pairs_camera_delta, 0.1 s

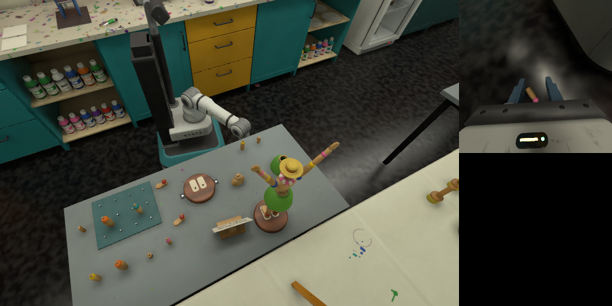R -20 210 1775, -67 48 56, -2 -77 64, 41. Base. Camera 1662, 1 -57 -82

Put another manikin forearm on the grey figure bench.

position x=+22 y=+6 z=+10 rotation rx=+2.0 ry=-10.8 rz=-12.8 | base forward=+0 left=+0 turn_left=+0.0
